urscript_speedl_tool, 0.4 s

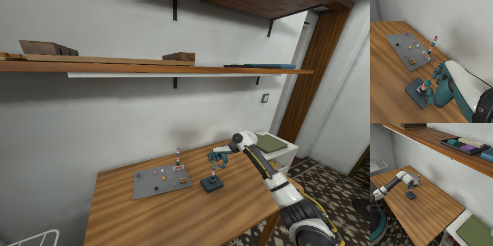R 178 486 545, -18 97 -18, -72 0 70, 15, tips 17 26 106, 17 69 108, 6 43 73, -10 41 63, -21 39 59. Base. Camera 628, 1 40 92, 100 -3 0

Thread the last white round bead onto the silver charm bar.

speedl(in_tool([0.013, -0.018, -0.144, 0.00, 0.00, 0.00]), a=5)
rq_move(215)
set_thumb([0.000, 0.000, 0.000])
set_index([0.000, 0.000, 0.000])
set_middle([0.000, 0.000, 0.000])
set_ring([0.000, 0.000, 0.004])
set_little([0.000, 0.000, 0.000])
set_base([0.000, 0.000, 0.000])
